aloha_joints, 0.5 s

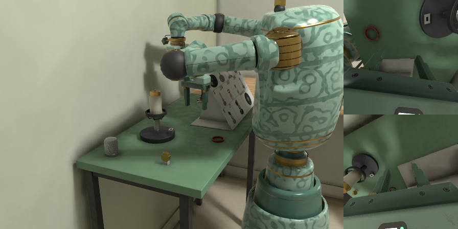R joints 106 34 -90 101 -120 113 50, 487 -140 220, 0 1 -100, -34 -94 -1, 53. L joints 92 18 -92 114 117 -109 16, 377 20 125, 1 0 -100, 91 -42 1, 75. Torso joints 297. Base. Camera 124 1265 528, 26 -91 -33, -96 -26 -3
[1.613, 0.309, -1.599, 1.994, 2.047, -1.896, 0.288, 0.68, 1.853, 0.600, -1.572, 1.766, -2.099, 1.973, 0.872, 0.48, 0.297, 0.000, 0.000, 0.000]

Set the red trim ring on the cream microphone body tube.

[1.451, 0.417, -1.740, 2.289, 1.775, -1.849, 0.470, 0.68, 1.857, 0.601, -1.571, 1.767, -2.098, 1.976, 0.871, 0.48, 0.296, 0.000, 0.000, 0.000]
